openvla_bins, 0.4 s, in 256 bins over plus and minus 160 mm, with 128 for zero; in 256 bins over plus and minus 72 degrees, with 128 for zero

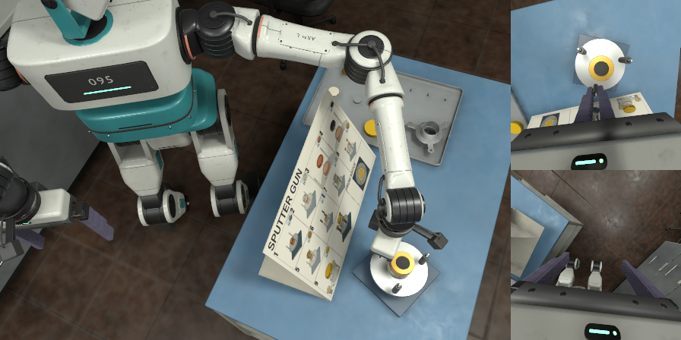R -349 129 844, 12 43 89, -99 13 6, 128. L 296 177 1021, 12 44 89, -45 82 -34, 12. Base. Camera 1127, -12 -43 -89

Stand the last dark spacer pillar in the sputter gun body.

128 128 128 128 128 128 255 128 128 128 128 128 128 49 128 128 128
